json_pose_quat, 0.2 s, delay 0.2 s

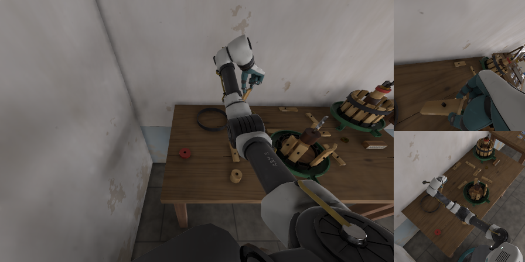R 563 -552 257, -13 -5 -99, 17 -99 3, 17, tips 15 23 125, 15 66 126, 7 44 67, -10 42 61, -22 40 54. Base. Head -26 43. Camera 100 -44 632, 61 -32 -73, -44 -90 2
{"arm": {"position": [0.563, -0.552, 0.257], "rotation": [0.018, 0.994, 0.084, -0.065], "gripper": 0.017, "thumb": [0.015, 0.023, 0.125], "index": [0.015, 0.066, 0.126], "middle": [0.007, 0.044, 0.067], "ring": [-0.010, 0.042, 0.061], "little": [-0.022, 0.040, 0.054]}, "base": [0.000, 0.000, 0.000], "head": [-0.453, 0.751]}

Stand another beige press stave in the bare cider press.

{"arm": {"position": [0.562, -0.551, 0.257], "gripper": 0.002, "thumb": [0.016, 0.030, 0.123], "index": [0.016, 0.060, 0.125], "middle": [0.006, 0.044, 0.068], "ring": [-0.010, 0.041, 0.061], "little": [-0.022, 0.041, 0.054]}, "base": [-0.049, 0.054, -0.202], "head": [-0.452, 0.752]}
